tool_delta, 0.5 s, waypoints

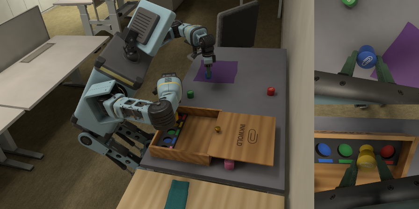R -34 928 1217, 0 100 0, 9 0 100, 40. L 195 899 1547, 1 100 0, 9 0 100, 40. Base. Camera 1017, -8 57 82, 99 13 0

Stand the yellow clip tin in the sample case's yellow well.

R501500514499501500488 L500500501500500500488 B500500500
